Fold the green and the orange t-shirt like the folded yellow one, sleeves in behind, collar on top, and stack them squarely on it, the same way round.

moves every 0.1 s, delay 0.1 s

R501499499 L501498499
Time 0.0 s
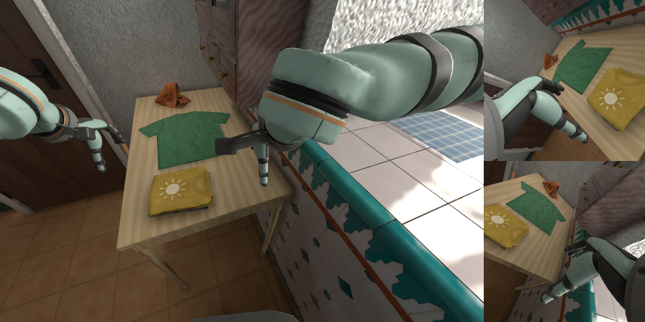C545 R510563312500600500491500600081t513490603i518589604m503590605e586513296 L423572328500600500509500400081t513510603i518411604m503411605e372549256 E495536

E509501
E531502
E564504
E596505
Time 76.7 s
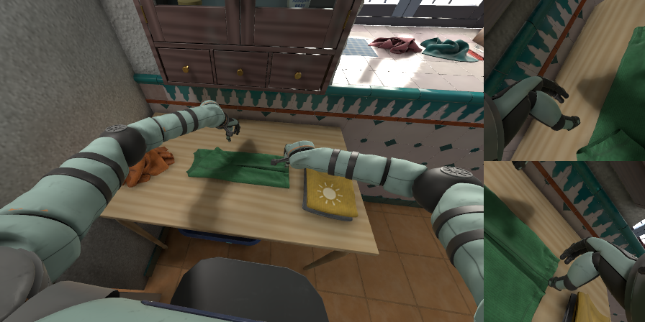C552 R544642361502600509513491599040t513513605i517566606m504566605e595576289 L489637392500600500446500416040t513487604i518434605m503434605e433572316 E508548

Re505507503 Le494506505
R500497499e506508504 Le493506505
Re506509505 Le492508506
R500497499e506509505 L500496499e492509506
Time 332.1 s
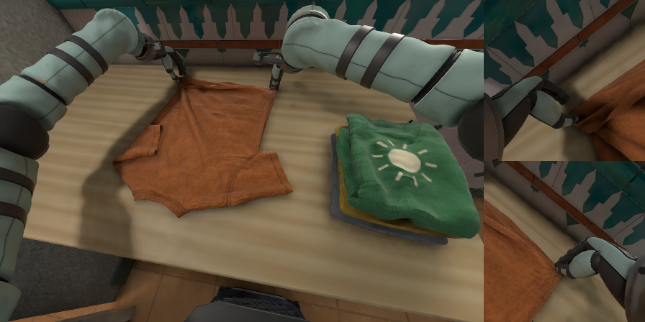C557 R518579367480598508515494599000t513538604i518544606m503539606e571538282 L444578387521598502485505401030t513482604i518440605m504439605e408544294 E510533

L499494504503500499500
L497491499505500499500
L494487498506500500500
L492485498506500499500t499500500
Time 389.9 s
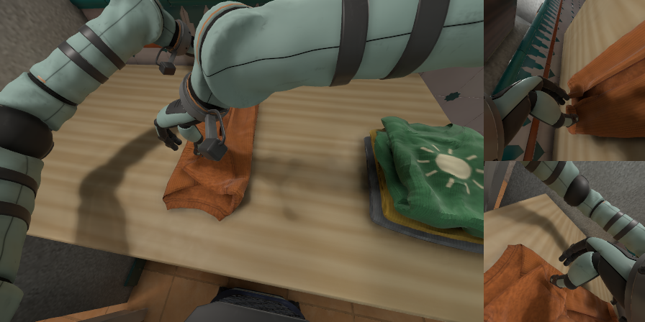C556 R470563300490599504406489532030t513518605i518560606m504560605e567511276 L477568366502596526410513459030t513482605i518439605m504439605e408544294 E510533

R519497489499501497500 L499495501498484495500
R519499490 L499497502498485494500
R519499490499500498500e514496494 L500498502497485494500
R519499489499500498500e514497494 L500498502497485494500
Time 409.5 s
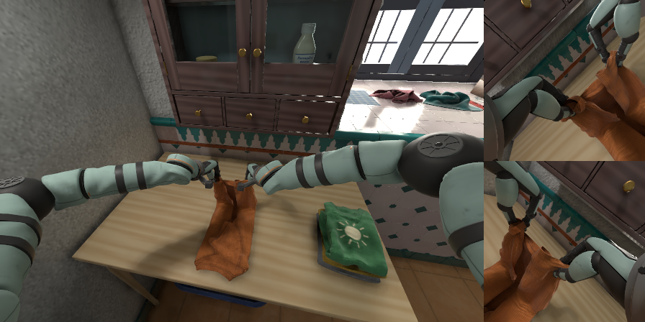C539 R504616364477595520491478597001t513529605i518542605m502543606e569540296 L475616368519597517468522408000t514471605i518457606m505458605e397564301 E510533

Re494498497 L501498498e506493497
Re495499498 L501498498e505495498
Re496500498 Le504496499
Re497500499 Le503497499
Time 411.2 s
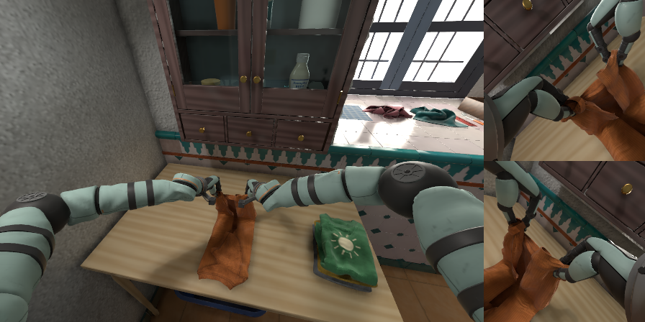C537 R504628366476595521490476597001t513529605i518542605m502543606e569552299 L475628370518597519470523407000t514471605i518457606m505458605e399573302 E510533

R498499476501498502500 L497498476503496502500
R498499475502497502500e511504498 L497498475503496502500
R498499474503497502500 L497499475503496502500
R497499474502497502500 L498499474503496502500
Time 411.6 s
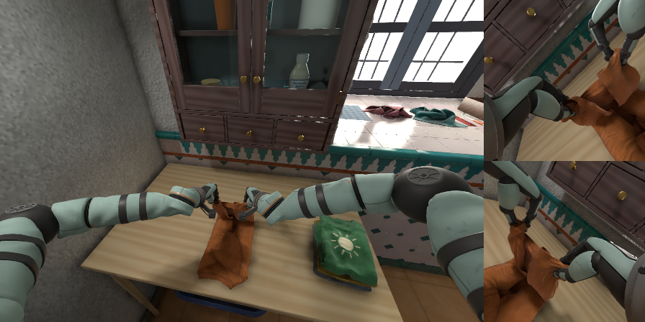C537 R503629356474594522488474596001t513529605i518542606m502543606e575553298 L474628360514596524475527407000t513471605i518457606m505458605e395576298 E510533

R497499474502497502500 L498499474503495502500
R498501473502497502500e510508497 L497501474502495502500e497508494
R498505474502497502500e508511497 L497506474502495502500e498510494
R498510475502497502500e506515497 L498510474503496502500
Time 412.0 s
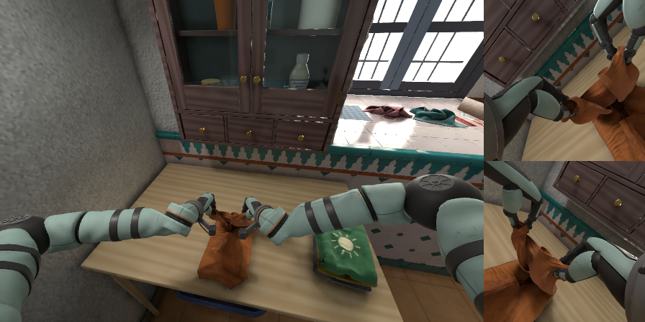C537 R501629345470592524484470594001t513529605i518542606m502543606e580557297 L472629350510595529481530407000t513471605i518457606m505458605e393580295 E510533

R497514475502497502500 L498514475503496502500
R498517476502497502500 L498517476502496502500
R498518478502497502500 L498518478502496502500
R498517479 L499517479502497501500
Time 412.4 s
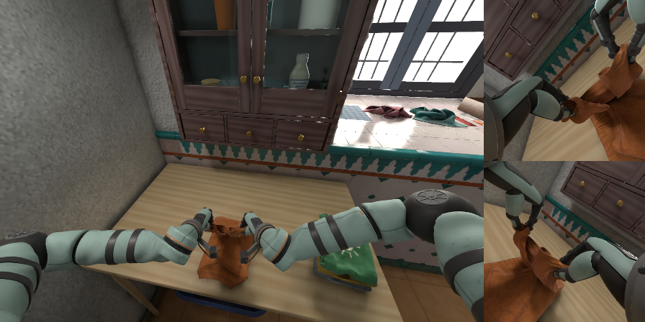C537 R500634336467591526482467593001t513529605i518542606m502543606e583565295 L471634341506594532486533407000t513471605i518457606m505458605e392588290 E510533

R499516481e499517496 L498516481501498501500
R499516483e498515496 L498516483
R498516485e498516496 L498516485
R499516487e498516496 L499516487
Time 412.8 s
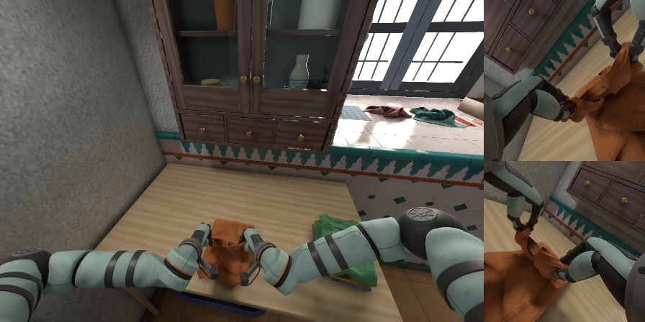C536 R499644327465590526480466592001t513529605i518543606m502543606e583574293 L469644332503594534489535407000t513471605i518457606m505458605e393595285 E510533

R500515488e498515496 L499515489
R500512490e498512496 L499512490
R500507493 L500506494
hold
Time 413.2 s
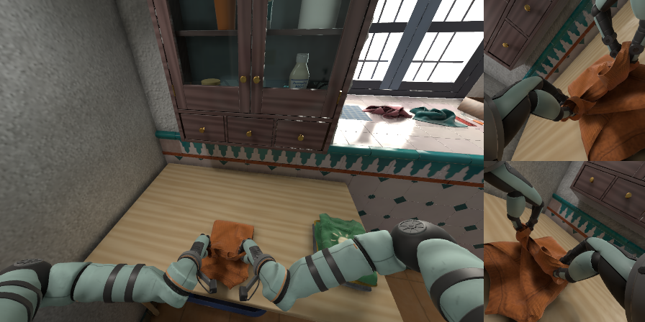C536 R498650322465590526480466592001t513529605i518543606m502543606e582581291 L469650327503594534489535407000t513471605i518457606m505458605e393598282 E510533

L500499499
hold
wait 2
R500498500
hold
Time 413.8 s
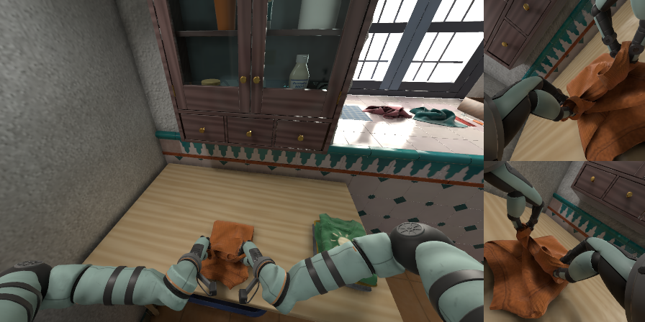C536 R498651322465590526480466592001t513529605i518543606m502543606e582581291 L469651326503594534489534407000t513471605i518457606m505458605e393599281 E510533

hold
R501498499
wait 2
R501501498501499500500 L500501498501500500500
R500503498502500500500 L500503498502500500500
R500505497503500500500 L499505497502500500500
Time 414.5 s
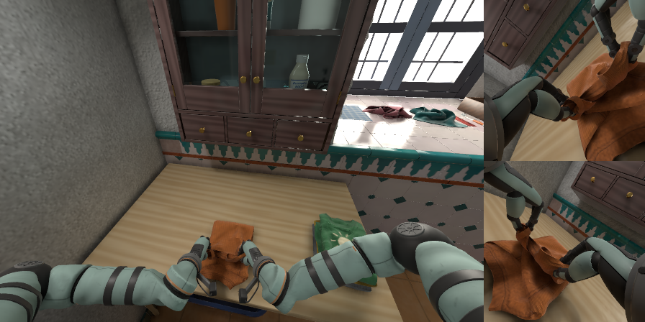C536 R498651322465590526480466592001t513529605i518543606m502543606e582582291 L469651326503594534489535407000t513471605i518457606m505458605e393599281 E510533

R500506497503500500500 L499506497503500500500
R500506497503500500500 L499506497503500499500e501502499
R499505496503500501500 L499506497503500499500
R499505497502500501500 L499506497
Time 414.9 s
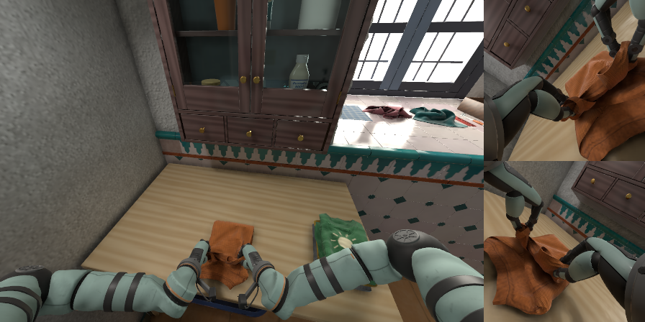C536 R498655321465589530480462590001t513530605i518543606m502543606e581586290 L468655326503592538489538408000t513471605i518457606m505458605e393600280 E510533

R500504497502500500500 L500505497502500500500
R501502498 L500502498
hold
hold
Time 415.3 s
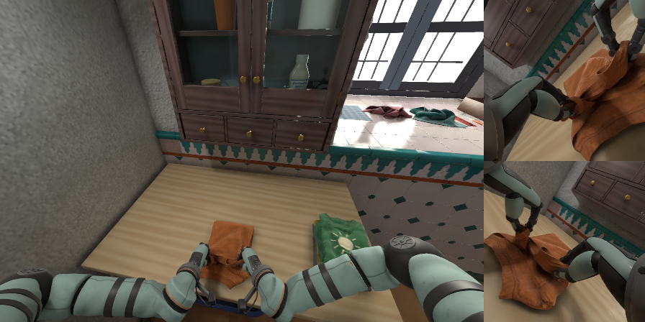C536 R497657320465588532480459589001t513530605i518543606m502543606e580589288 L468657325504591541489541409000t513471605i518457606m505458605e393602279 E510533

hold
hold
hold
L500499500
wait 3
R501498498497501499500t503531484i497479489m502491494 L500498499497500500500t503468484i496522488m499509494
R501498498494501498500t501515494i499494497m501501498e497491505 L500498498494501501500t501484493i499507496m499498498
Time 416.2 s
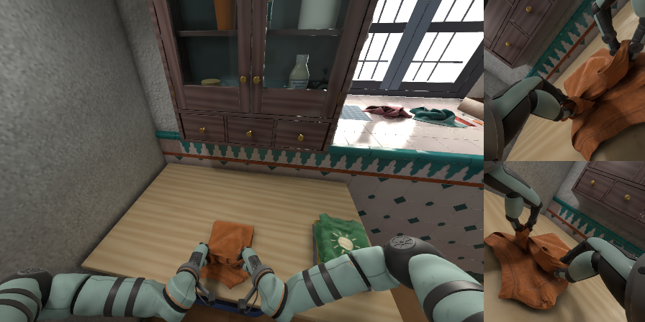C536 R497657320465588532480460589001t513530605i518543606m502543606e580589288 L468657325504592540489540409000t513471605i518457606m505458605e393601279 E510533

R500498498492501498500t500495499i500511500m501513500 L500498498492502501500t500504499i499488501m499489500
R500497497491502498500t499488500i500517500m501517500 L499498497490503500500t499512499i500484500m499485500
R501497496490502497500t499485500i500518499m501515500 L499497497489503500500t499514500i499482500m499485500
R501497497490502497500t500489500i500512499 L500497497489503500500t499512500i499488499m499489500
